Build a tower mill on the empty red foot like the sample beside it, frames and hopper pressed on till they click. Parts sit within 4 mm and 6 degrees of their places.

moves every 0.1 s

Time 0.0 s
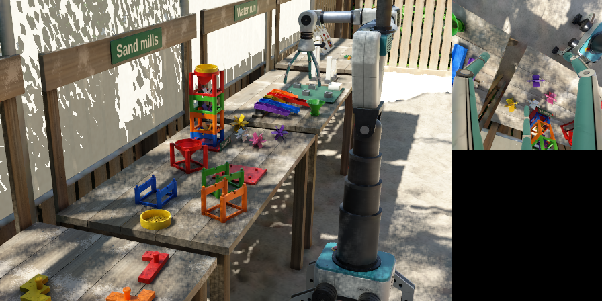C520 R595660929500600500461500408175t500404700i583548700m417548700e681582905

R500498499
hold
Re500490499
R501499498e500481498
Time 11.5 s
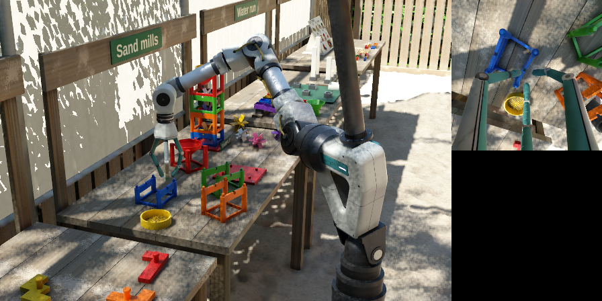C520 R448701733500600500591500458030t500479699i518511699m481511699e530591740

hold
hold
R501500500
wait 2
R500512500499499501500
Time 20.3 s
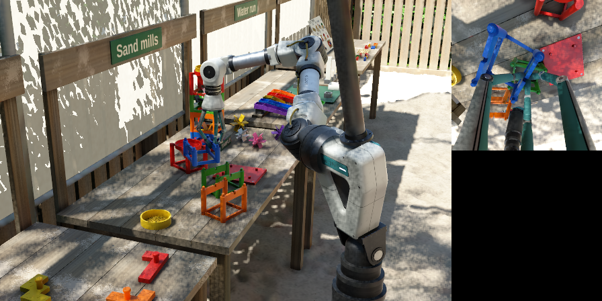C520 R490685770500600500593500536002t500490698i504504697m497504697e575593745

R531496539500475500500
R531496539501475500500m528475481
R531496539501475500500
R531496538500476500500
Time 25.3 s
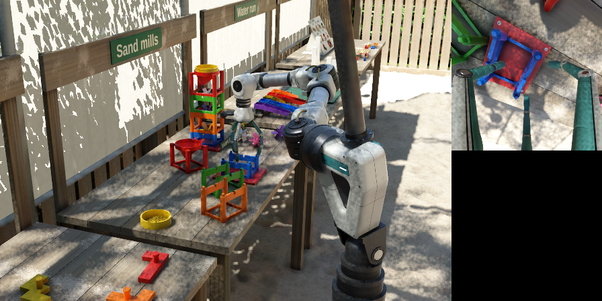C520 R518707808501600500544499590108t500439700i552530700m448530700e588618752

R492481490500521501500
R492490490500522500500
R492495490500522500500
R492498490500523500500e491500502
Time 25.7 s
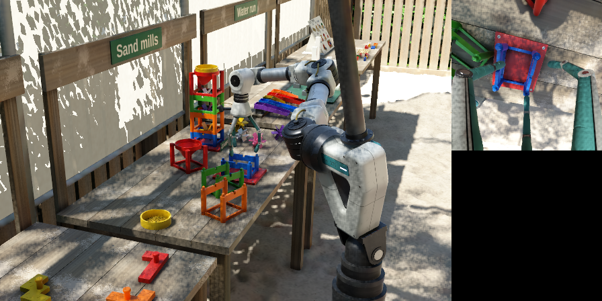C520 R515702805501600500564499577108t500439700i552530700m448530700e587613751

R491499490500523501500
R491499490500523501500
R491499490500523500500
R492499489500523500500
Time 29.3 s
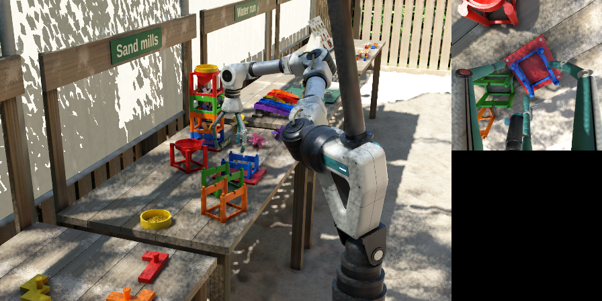C520 R507696796500600500599500514108t500439700i552530700m448530700e583604749

B499499500
B495497501
B490493502
B485488502
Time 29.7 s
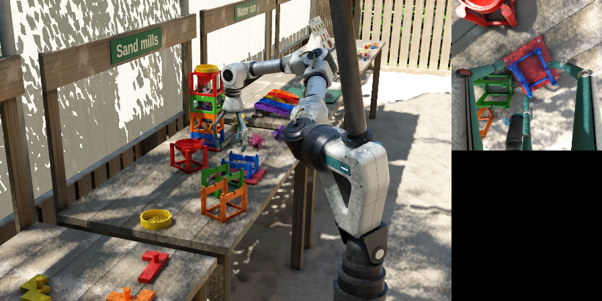C520 R508695798500600500599500515108t500439700i552530700m448530700e583604751

B480484503
B474481504
B470478504
B466474505
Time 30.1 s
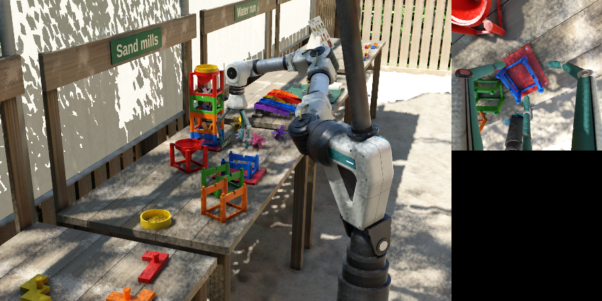C520 R512696811500600500599500516108t500439700i552530700m448530700e587605763

B461471506
B457468506
B454465507
B451463507
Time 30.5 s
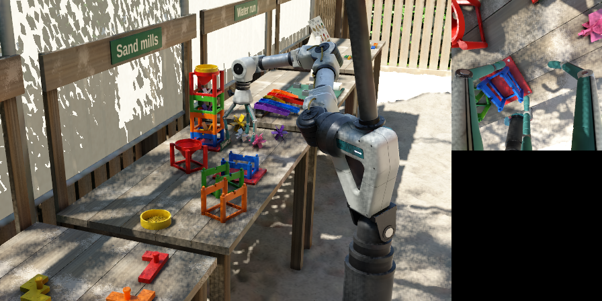C520 R519696830500600500598500518108t500439700i552530700m448530700e595605783

B448461508
B446459508
B444458508
B443457508
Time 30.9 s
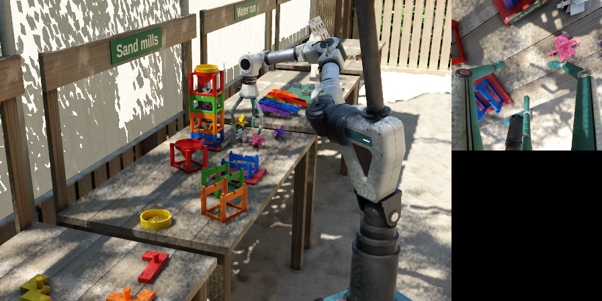C520 R527696855500600500598500520108t500439700i552530700m448530700e604605809

B442456509
B441455509
B441455509
B442456508
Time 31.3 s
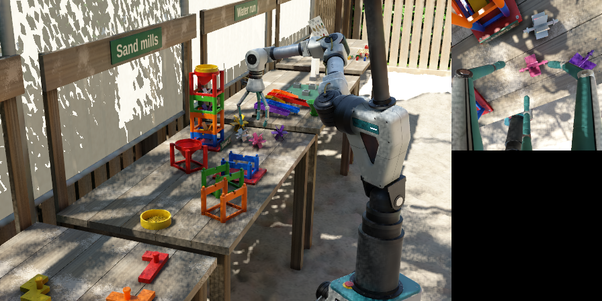C520 R534696882500600500597500523108t500439700i552530700m448530700e612605838

B443457508
B444458508
B446459508
B448460508
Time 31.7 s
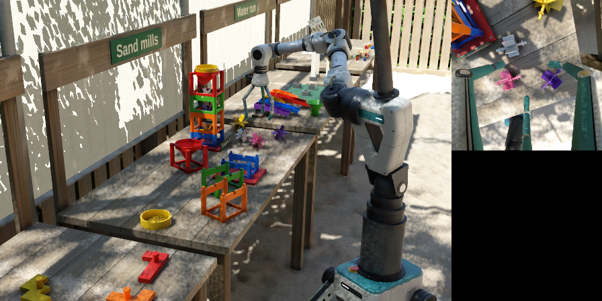C520 R541696907500600500597500525108t500439700i552530700m448530700e621604865

B451463508
B454465507
B458468506
B462471505
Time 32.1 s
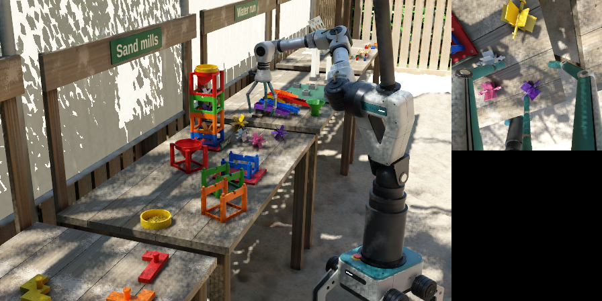C520 R546696928500600500596500527108t500439700i552530700m448530700e627604888

B466474505
B470478505
B475481504
B480485503
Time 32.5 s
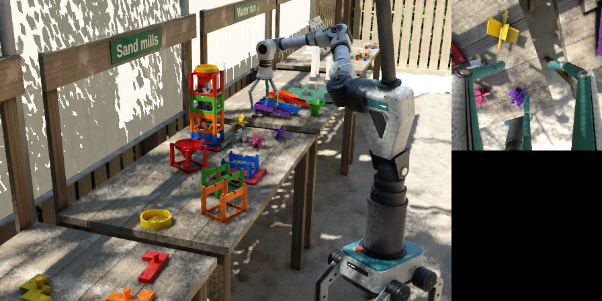C520 R549696941500600500596500528108t500439700i552530700m448530700e630604903

B485488502
B490492501
B495496501
hold
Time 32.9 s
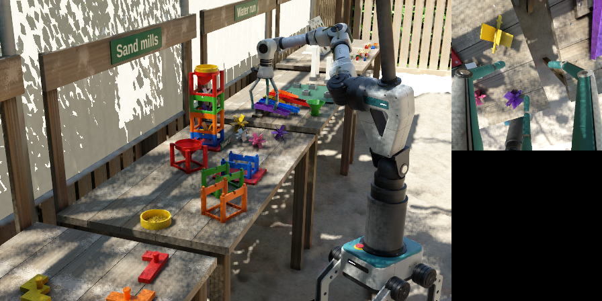C520 R549696945500600500596500529108t500439700i552530700m448530700e632604909

hold
hold
hold
hold
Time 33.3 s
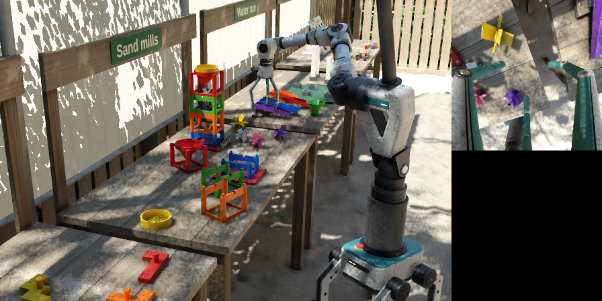C520 R549695945500600500596500529108t500439700i552530700m448530700e631604909

R500489500t500503500i498499500m503499500
R496479499500499500500t500509500i493496500m506497500
R481474499500497500500t500512500i491494500m510494500
R463478498500495500500t500512500i490494500m510494500
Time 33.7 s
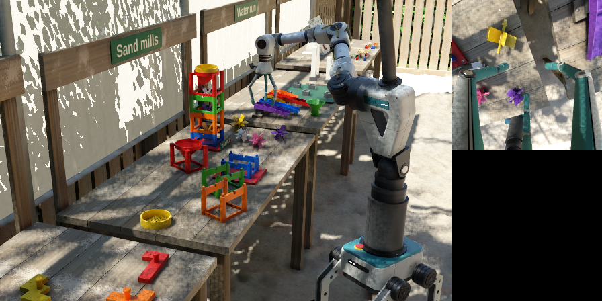C520 R546690945500600500595500530088t500450700i544525700m456525700e630603908

R448488498500493500500t500512500i490494500m510494500
R441498497500492500500t500512500i490494500m510494500
R439505497500492500500t500512500i489494500m511494500
R441510497500492500500t500512500i489494500m511494500
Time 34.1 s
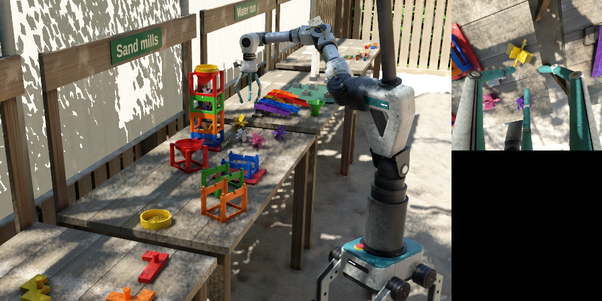C520 R526689944501600500592500539056t500467700i531518700m470518700e612605910

R450515498500493501500t500513500i489494500m511494500
R463520498500495501500t500502499i498499499m502499499
R479518499501497501500t500511497i486492496m514492496
R491514499t500503500i497498500m503498500
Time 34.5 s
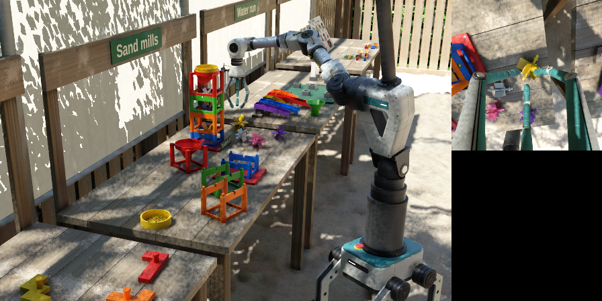C520 R514695944501600500590500544028t500479698i518510698m482510698e598611910

R498509499t500502501i497499501m502498501
R501505499t500506499i491495498m509495498
Rt500519494i476486491m524486491
Rt500498501i503501501m497502501
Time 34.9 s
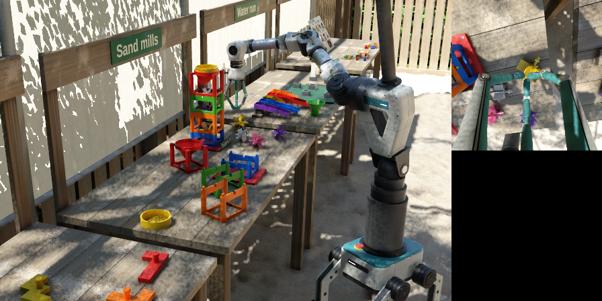C520 R513698944500600500590500544000t500491695i505502694m495502694e597612910

Ri512507504
hold
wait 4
R502498499
hold
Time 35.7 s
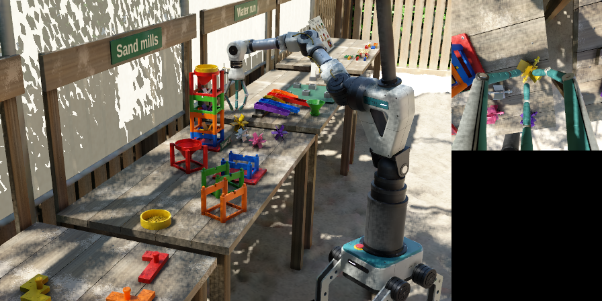C520 R514698944500600500590500544030t500479700i519511699m481511699e598612910

hold
hold
R502507499
R501516499499499500500t500501500i499499500m502499500
R501524499t500505499i495497499m505497499
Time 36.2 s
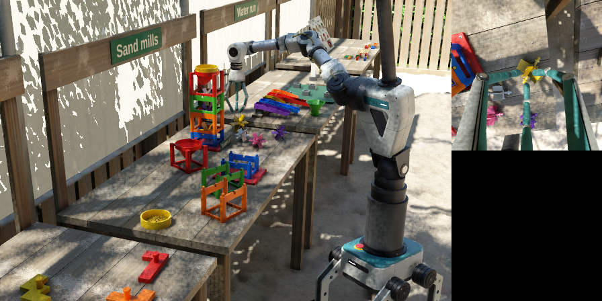C520 R514701944500600500590500545028t500479700i518510699m482510699e598612910

R501527499t500502500i499499500m502499500
R501524499t500505500i497498500m504498500
R502518499i497498501
R501510500t500505500m504498500
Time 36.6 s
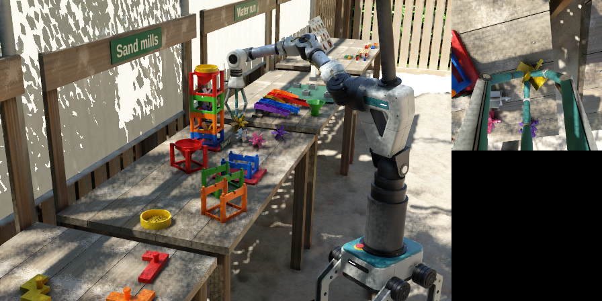C520 R514709943500600499589500545018t500485699i514508699m487508699e596616911

Rt500505500i496498500m504498500
Rt500505500i495497500m504498500
Rt500505500m504498500
Rt500500499i496497500m504497500
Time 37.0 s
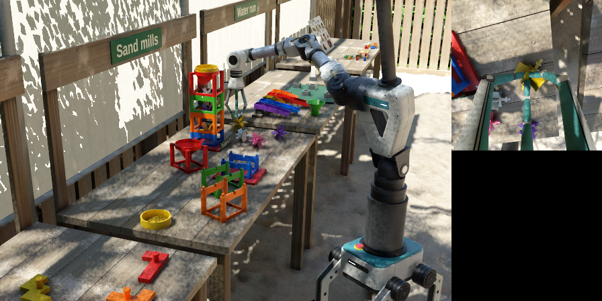C520 R514709944500600499589500545009t500490700i510507700m491507700e596616911

Rt500499499i495496499m504497500
Ri495496500m504496500
Ri495496500m504497500
R502491499i498498499m501498499e498504500
